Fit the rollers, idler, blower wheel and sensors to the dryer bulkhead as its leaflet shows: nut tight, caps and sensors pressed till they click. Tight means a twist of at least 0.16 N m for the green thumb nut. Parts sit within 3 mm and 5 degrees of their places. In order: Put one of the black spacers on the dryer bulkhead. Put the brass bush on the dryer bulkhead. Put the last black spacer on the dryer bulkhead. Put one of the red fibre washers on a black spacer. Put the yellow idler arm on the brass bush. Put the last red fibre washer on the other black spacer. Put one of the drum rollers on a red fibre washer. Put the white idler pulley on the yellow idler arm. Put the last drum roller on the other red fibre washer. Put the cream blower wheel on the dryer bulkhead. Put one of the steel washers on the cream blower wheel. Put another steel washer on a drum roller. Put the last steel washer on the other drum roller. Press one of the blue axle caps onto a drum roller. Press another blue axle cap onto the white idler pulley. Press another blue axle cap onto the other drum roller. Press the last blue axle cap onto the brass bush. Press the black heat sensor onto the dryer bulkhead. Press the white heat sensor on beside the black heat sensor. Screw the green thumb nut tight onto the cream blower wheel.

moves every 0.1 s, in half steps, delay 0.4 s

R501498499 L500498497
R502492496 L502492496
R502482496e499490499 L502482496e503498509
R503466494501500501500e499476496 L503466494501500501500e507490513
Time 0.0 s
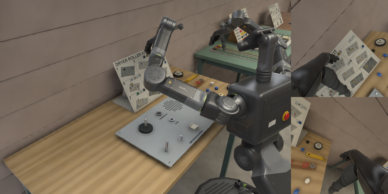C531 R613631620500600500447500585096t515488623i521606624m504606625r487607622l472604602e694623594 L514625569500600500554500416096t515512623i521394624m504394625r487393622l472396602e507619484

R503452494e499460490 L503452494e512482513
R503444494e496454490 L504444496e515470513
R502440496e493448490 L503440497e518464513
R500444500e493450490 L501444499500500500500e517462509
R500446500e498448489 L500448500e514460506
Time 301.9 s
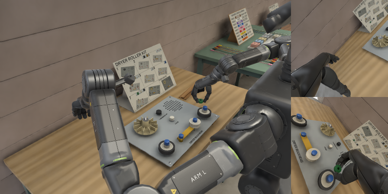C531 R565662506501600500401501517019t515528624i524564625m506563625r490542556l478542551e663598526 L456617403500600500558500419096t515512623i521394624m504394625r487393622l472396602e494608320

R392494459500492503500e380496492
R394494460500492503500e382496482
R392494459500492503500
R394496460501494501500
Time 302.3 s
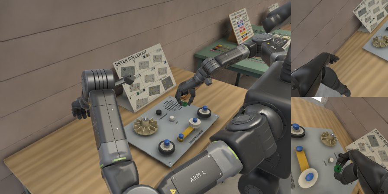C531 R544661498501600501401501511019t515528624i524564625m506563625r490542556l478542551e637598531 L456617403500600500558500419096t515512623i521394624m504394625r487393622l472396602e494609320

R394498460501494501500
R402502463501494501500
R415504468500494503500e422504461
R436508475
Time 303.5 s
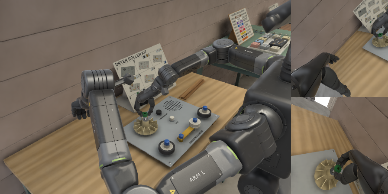C531 R496663480501600500400501501019t515528624i524564625m506563625r490542556l478542551e589600517 L456617403500600500558500419096t515512623i521394624m504394625r487393622l472396602e494608320

R506496500
hold
hold
hold
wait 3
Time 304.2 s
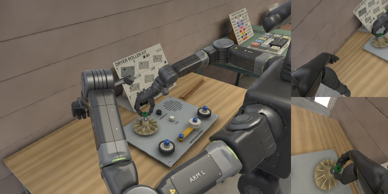C531 R496663481501600501400501501019t515528624i524564625m506563625r490542556l478542551e589600517 L456617403500600500558500419096t515512623i521394624m504394625r487393622l472396602e494608320

R506498500499500501500
R507498502493500501500
R507500502490500501500
R506504503
R504510502
R503512500
R503510500
R503508500
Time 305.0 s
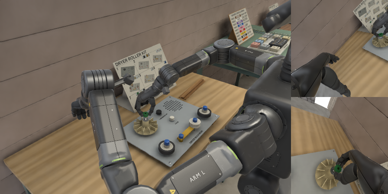C531 R497663481500600497400500501019t515528624i524564625m506563625r490542556l478542551e591601518 L456617403500600500558500419096t515512623i521394624m504394625r487393622l472396602e494608320

R503510500
R503510500
R503506500m500494498r500501500
R503502500
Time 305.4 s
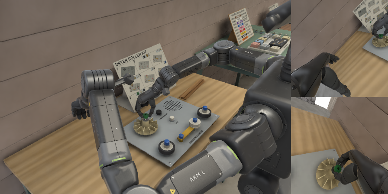C531 R497666481500600496400501501019t515528624i524564625m506563625r490542556l478542551e591602518 L456617403500600500558500419096t515512623i521394624m504394625r487393622l472396602e494608320

hold
hold
hold
R503500500499516501500
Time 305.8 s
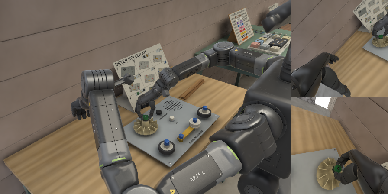C531 R497668481500600496400500501019t515529624i524564625m506563625r490542556l478542551e591604518 L456617403500600500558500419096t515512623i521394624m504394625r487393622l472396602e494608320

R503500500499532501500
R503500500500542500500
R503500500500544500500
R503500500500544500500e479500487
R504498502500544500500t501513496i499493498m500495498
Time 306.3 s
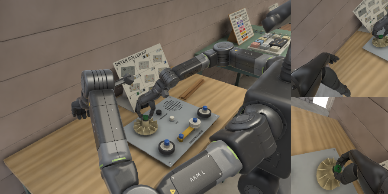C531 R497668481500600496400500504019t515529624i524564625m506563625r490543556l478542551e591604518 L456617403500600500558500419096t515512623i521394624m504394625r487393622l472396602e494608320

R504498502501544499500t501504499i500498499m500498499
R501498501503540500500t500499500i500501500m500501500
R493498507506526497500t500499500i500501500m500501500
R483498511507512496500t500499500i500502500m500502500
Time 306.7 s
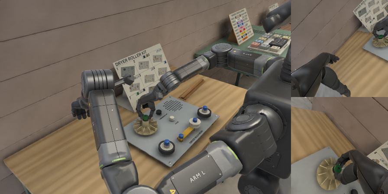C531 R497668481498600495405500532019t515529624i524563625m506563625r490543556l478542551e588605516 L456617403500600500558500419096t515512623i521394624m504394625r487393622l472396602e494608320

R473498509506500497500t501499500i500503500m500503500
R467498503504494499500t501500499i500506500m500506500r500499501l500499501
R467498500501490501500t502498499i500511500m500511500r500498504l501498503
R469498502501490501500t504500499i500511500m500511500r500499503l500498505
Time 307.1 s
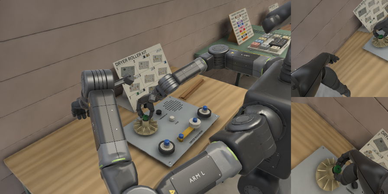C531 R497668481498600497416500554024t514525624i524564625m506564625r490543556l478542551e584605513 L456617403500600500558500419096t515512623i521394624m504394625r487393622l472396602e494609321

R474498508501490501500t504505499r500499507l500499503
R479498509501490501500t503509499r500499505l500500502
R485496517500490503500t501512499r500499505l500500502
R489496521500490503500t498513499e503492503
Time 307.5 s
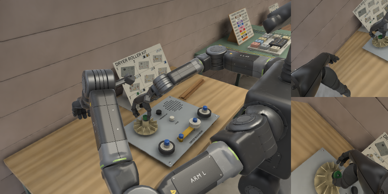C531 R491668481500600500415500552050t513508624i524573625m506573625r490541559l479540553e580605510 L456617403500600500558500418096t515512623i521394624m504394625r487393622l472396602e494609321

R496496525500490500500t495513500
R503496527500490500500t492512500r500500501l501500502
R512498524500490500500t490507500
R518500519501488501500t489501500
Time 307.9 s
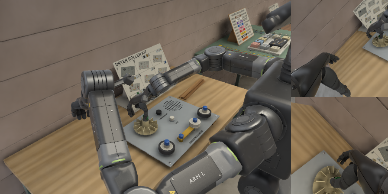C531 R487668482500600500412500547054t521509624i524578625m506578625r490540565l478539556e579606508 L456617402500600500558500419096t515512623i521394624m504394625r487393622l472396602e494609321

R522500509501488501500t491495501l500500501
R524500502500488500500t493491501
R521498491500488500500t497490501
R517498486500490500500t500491501
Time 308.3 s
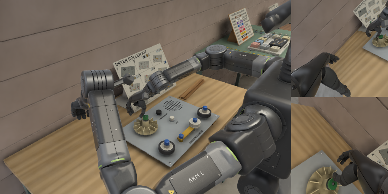C531 R487668486500600500409500542037t518526623i524578625m506578625r490540566l479539559e580605510 L456617403500600500558500419096t515512623i521394624m504394625r487393622l472396602e494608321

R515498481500490500500t502492500
R511498479500490500500t505494500
R503498477500490500500t506495500
R498498477500492500500t508497501
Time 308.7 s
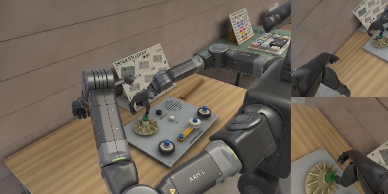C531 R491668486500600500406500535045t509518624i524578625m506578625r490540566l479539559e584605513 L456617403500600500558500418096t515512623i521394624m504394625r487393622l472396602e494608320

R492498477499492501500t509500501
R486496480499490501500t509503501
R482496487499490501500t508506501
R480496494500490500500t506508500
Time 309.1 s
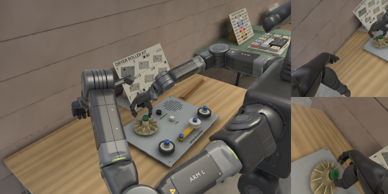C531 R492668483500600501404500529053t508511624i524578625m506578625r490540566l479539559e585605514 L456617403500600500558500419096t515512623i521394624m504394625r487393622l472396602e494608320

R480496502500492500500t504510500
R481496509501492501500t501511500
R487496515500492503500t498511500
R492496521501490501500t495510499
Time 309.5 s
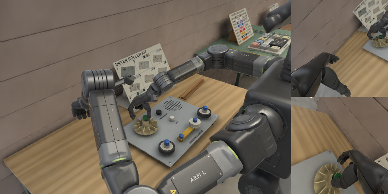C531 R490668479500600500403500524057t516506624i524578625m506578625r490540566l479539559e583605512 L456617403500600500558500419096t515512623i521394624m504394625r487393622l472396602e494608320

R498498524501492501500t493507499
R505498526500492500500
R513500523500490500500t489498500
R518500519500490500500t489494500
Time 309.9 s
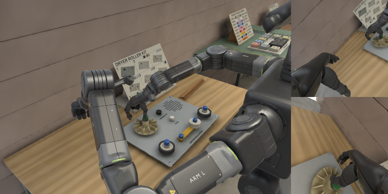C531 R486668479500600500401500517048t523515625i524578625m506578625r490540566l479539559e581606510 L456617402500600500558500419096t515512623i521394624m504394625r487393622l472396602e494608320

R522500512501490501500t490489501e515494513
R525500504500490500500t493486501
R526500495500490500500t497484501
R523500487500490500500t501486501
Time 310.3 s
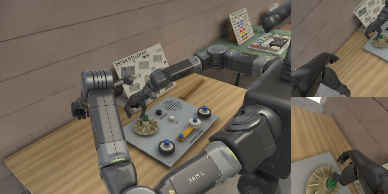C531 R486668482500600500401500512037t520526623i524578625m506578625r490540566l479539559e582606512 L456617403500600500558500419096t515512623i521394624m504394625r487393622l472396602e494608321

R518500481500490500500t503489501
R511498479500490500500t506493501
R503498480500492500500t506498500
R498498480500492500500t505501500
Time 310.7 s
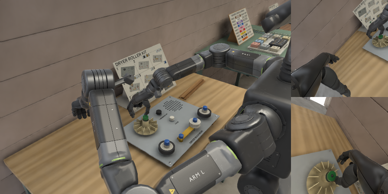C531 R490668484500600500400500506045t508518623i524578625m506578625r490540566l479539559e586605514 L456617403500600500558500418096t515512623i521394624m504394625r487393622l472396602e494608320

R493498481500492500500t504504500
R489496486500490500500t503505500
R485496490499490501500t503508501
R480496494499490501500t503510501
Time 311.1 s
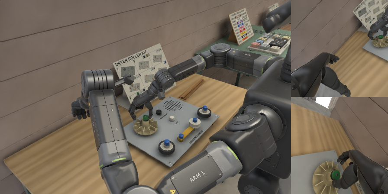C531 R492668480500600500400500499057t513507624i524578625m506578625r490540566l479539559e586605515 L456617403500600500558500419096t515512623i521394624m504394625r487393622l472396602e494608320

R482496501500492503500t501512500
R483498508501492501500t498514500
R485498517501492501500t496514499
R492498521500490500500t493510499
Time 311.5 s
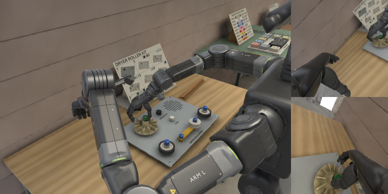C531 R490668477500600500400500492059t517505624i524578625m506578625r490540566l479539559e584605513 L456617403500600500558500419096t515512623i521394624m504394625r487393622l472396602e494608320

R499498525501490501500t491507499
R505498526501490501500t490501500
R508500517t492496500
Rt493492500
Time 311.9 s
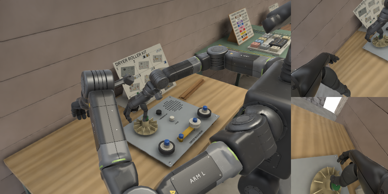C531 R486668477500600500401500487046t523518624i524578625m506578625r490540566l479539559e582606511 L456617402500600500558500419096t515512623i521394624m504394625r487393622l472396602e494608320

R507500504t496490501
Rt498488501
Rt500488501
Rt502487501
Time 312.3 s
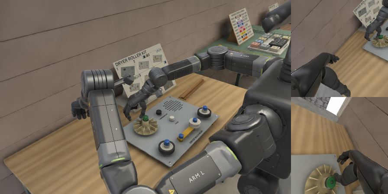C531 R486668480499600500402499482038t513525623i524578625m506578625r490540566l479539559e583607512 L456617403500600500558500419096t515512623i521394624m504394625r487393622l472396602e494608321

Rt503487501
Rt504486501
R511500503499498499500t505486501
R518500505499496499500t507485500
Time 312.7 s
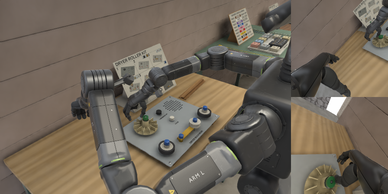C531 R486668480499600500402499481042t510521623i524578625m506578625r490540566l479539559e583607512 L456617403500600500558500419096t515512623i521394624m504394625r487393622l472396602e494608320

R524502505499494499500t508486500
R525500501500494500500t509487500e512496510
R524500494500492500500e511494509
R523498489500492500500t509497500
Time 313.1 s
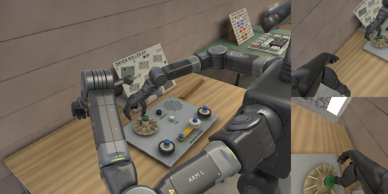C531 R486668481499600500402499480046t510517624i524578625m506578625r490540566l479539559e583607512 L456617403500600500558500419096t515512623i521394624m504394625r487393622l472396602e494608320

R519498485500492500500t506502500
R513498485500494500500t500507500
R508498482500494500500t496509500
R503498480500492500500t495510500
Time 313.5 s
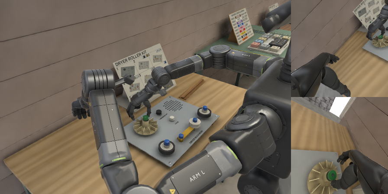C531 R490669481500600500403500475060t516503624i524578625m506578625r490540566l479539559e586606514 L456617403500600500558500418096t515512623i521394624m504394625r487393622l472396602e494608320

R498498480500492500500t497510500
R491498481500492500500t499511500
R485498484499492501500t500513500
R481498488499492501500t500515500
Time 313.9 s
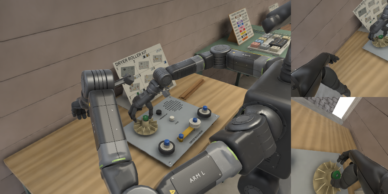C531 R492669478500600500404500471056t516507624i524578625m506578625r490540566l479539559e587606515 L456617403500600500558500419096t515512623i521394624m504394625r487393622l472396602e494609321

R479498498499492501500t498516499
R480498508500492500500t496515499
R485498517501492501500t494510499
R492498521501490501500t493503500
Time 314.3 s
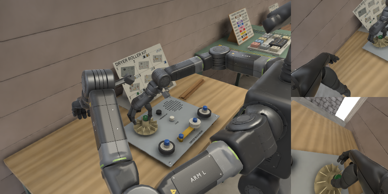C531 R491669475500600500406500466056t516507624i524578625m506578625r490540566l479539559e585607513 L456617403500600500558500418096t515512623i521394624m504394625r487393622l472396602e494609321

R499498520500490500500t494498500
R504498519500492500500t497494500
R511500517500492500500t498491501
R517500515500492500500t500490501
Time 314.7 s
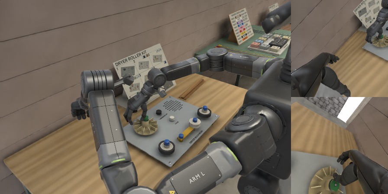C531 R487669474500600500408500461038t517525624i524578625m506578625r490540566l479539559e582608511 L456617402500600500558500419096t515512623i521394624m504394625r487393622l472396602e494609321

R521500511500492500500t501488501
R524500505500492500500t503486501
R527500497500492500500t504486501
R526500489500492500500t506487501
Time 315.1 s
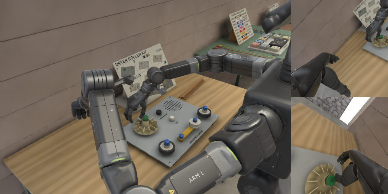C531 R487668478500600500410500456038t512525623i524578625m506578625r490540566l479539559e582610511 L456617403500600500558500419096t515512623i521394624m504394625r487393622l472396602e494609321

R523498484500492500500t508491501
R518498481500492500500t508496501e501496501
R509498478500492500500t506501500e494494497
R503498480500492500500t501506500
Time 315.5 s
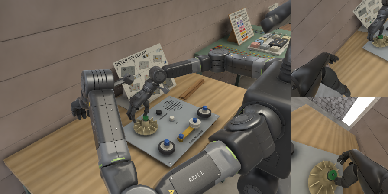C531 R490669480500600500413500450050t509514624i524578625m506578625r490540566l479539559e585610513 L456617403500600500558500419096t515512623i521394624m504394625r487393622l472396602e494608321

R498498480499492501500t499508500
R493496484499492501500t498509500
R489496486500492500500t497510500
R485496490500492500500t497512499
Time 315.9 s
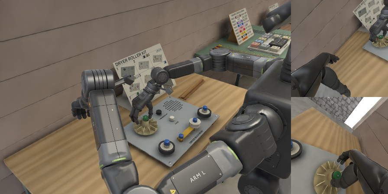C531 R493669477500600501416500446056t517507625i524578625m506578625r490540566l479539559e586610514 L456617403500600500558500419096t515512623i521394624m504394625r487393622l472396602e494608320

R480498494500492500500t495513499
R480498505499492501500t494514499
R483498514501492501500t491510499
R489500521501492501500t491505499
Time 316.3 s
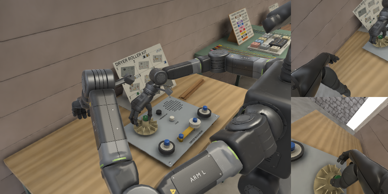C531 R492669473500600500419500441056t519507625i524578625m506578625r490540566l479539559e584611512 L456617403500600500558500418096t515512623i521394624m504394625r487393622l472396602e494608321

R498500524500490500500t492499500
R505500523500490500500t494495500
R511498520500492500500t497492501
R515498516500492500500t500490501
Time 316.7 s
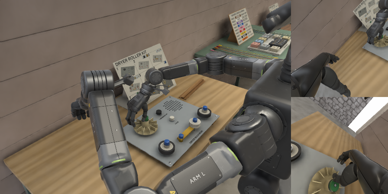C531 R488669472500600500422500437039t517524623i524578625m506578625r490540566l479539559e581612509 L456617402500600500558500419096t515512623i521394624m504394625r487393622l472396602e494608320

R521500513500492500500t502488501
R525500509500492500500t504487502
R528500501500492500500t506488501
R527500494500492500500t508490501
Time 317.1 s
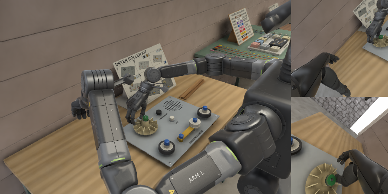C531 R488669476500600500426500433038t509525623i524578625m506578625r490540566l479539559e580613509 L456617403500600500558500419096t515512623i521394624m504394625r487393622l472396602e494609321

R524500485500492500500t509494501
R518500481499492499500t509498501
R512498478499492499500t507502501
R505498479500492500500t504504500
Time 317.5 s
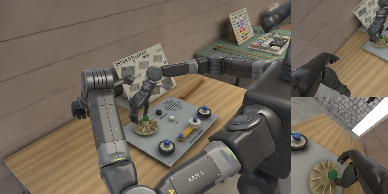C531 R492669478499600501430500429051t509512624i524578625m506578625r490540566l479539559e583614511 L456617403500600500558500419096t515512623i521394624m504394625r487393622l472396602e494608321

R501498480500494500500t502506500
R495498483500494500500t500508500
R490498487500492500500t498508500
R485498490499490501500t496509499
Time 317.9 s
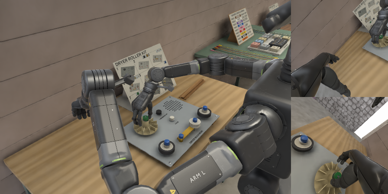C531 R494669475500600500433500425056t517507625i524578625m506578625r490540566l479539559e584614511 L456617403500600500558500419096t515512623i521394624m504394625r487393622l472396602e494608320

R483498497499492501500t494509499
R481496504501492501500t492508499
R484498515501492501500t490505499
R488498519501490501500t489501500
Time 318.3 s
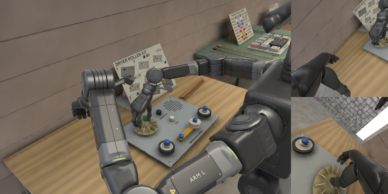C531 R494669471500600500438500422053t521510625i524578625m506578625r490540566l479539559e582615509 L456617403500600500558500419096t515512623i521394624m504394625r487393622l472396602e494608321

R496500525500492500500t491497500
R505500526500492500500t493493501
R508500520500494500500t496490501e497494500
R508500514t499488501
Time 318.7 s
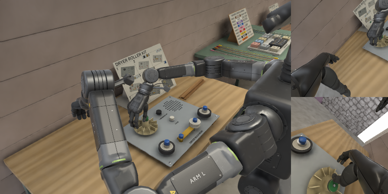C531 R490669471500600500442500419041t518523623i524578625m506578625r490540566l479539559e578615506 L456617402500600500558500419096t515512623i521394624m504394625r487393622l472396602e494608320

Rt502487501
Rt504487501
Rt505486501
R508502506500500500500t507486501
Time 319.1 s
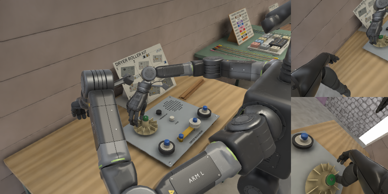C531 R489669474500600500446500416040t509523623i524578625m506578625r490540566l479539559e577615505 L456617403500600500558500419096t515512623i521394624m504394625r487393622l472396602e494609321

R511502509500498500500t508485501
R518502513500496500500t509485501
R525502515501494499500t510484501
R531502515501494499500t512483501
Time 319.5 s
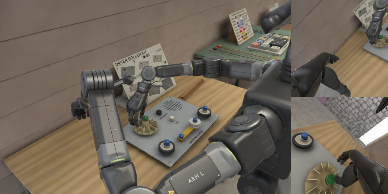C531 R489669474500600500446500416043t509520623i524578625m506578625r490540566l479539559e577614505 L456617403500600500558500419096t515512623i521394624m504394625r487393622l472396602e494609321

R535502511501494499500t514480501
R538502505500494497500t516478501
R542502510500494497500t520476501
R549504523500496497500t522474501
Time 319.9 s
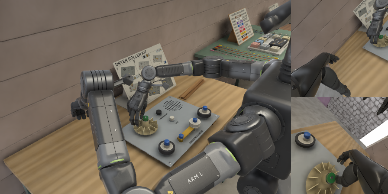C531 R490669475499600500450499413041t508522623i524578625m506578625r490540566l479539559e577615505 L456617403501600500558500419096t515512623i521394624m504394625r487393622l472396602e494609321

R541506532500498497500t525472501
R527506535502498496500t529468501
R520512530500500494500t530465500
R505510517499500499500t507491499
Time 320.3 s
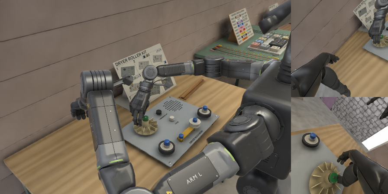C531 R493668474498600500456499410038t502525622i524578625m506578625r490540566l479539559e579615507 L455618402501600500558500419096t515512623i521394624m504394625r487393622l472396602e494609321

R498500507t490510501i500497500m500497500
R497500503t487516502
Rt491514500
Rt496512500
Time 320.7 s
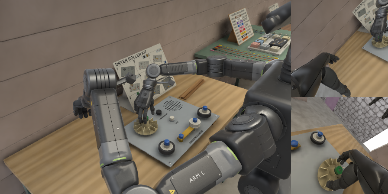C531 R498669480499600500458500409068t529495623i524578625m506578625r490540566l479539559e582616509 L457617404500600500558500418096t515512623i521394624m504394625r487393622l472396602e494609321

Rt499503500i500497500m500498500
Rt500511499i499491499m500492499r500500498l500500499
Rt500504500i500495500m500496500r499500500l500500501
Rt500505500i500496500m500496500r500500501l500500501
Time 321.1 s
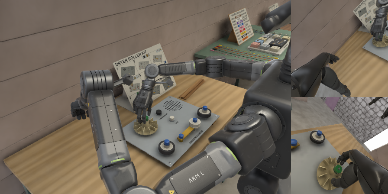C531 R497670480500600500459500409050t516511624i524576625m506576625r490540566l479539559e581616508 L456617403501600500558500419096t515512623i521394624m504394625r487393622l472396602e494609321

Rt500503501i500497501m500497501r500500501
Rt500504500i500496500
Rt500505500i500495500m500496500
Rt500505500i500495500m500495500
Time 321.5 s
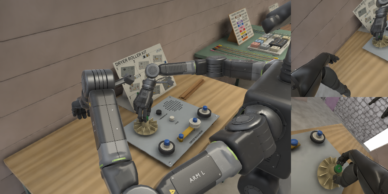C531 R497669481500600500458500409036t515519624i524569625m506570625r490540566l478539559e581616509 L456617403500600500558500419096t515512623i521394624m504394625r487393622l472396602e494609321

Rt500505500i500495500m500495500
Rt500505500i500501500m500498500
Rt500505500m500501500
R504498502t500506499i499494499m500496499r500500499l501500499
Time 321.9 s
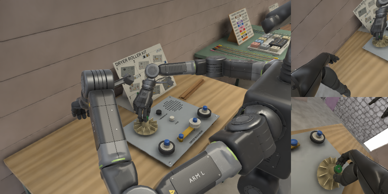C531 R497669480500600500458500409027t515523624i524565625m506566625r490540566l478539560e581616508 L456617403500600500558500419096t515512623i521394624m504394625r487393622l472396602e494609321

Rt501515495i498487496m500490496r500500497l501500497
Rt501518494i498486496m500488495
Rt502519494i498487496m500488495r500500497l501500497
Rt503522492i498486495r500500497l500500498
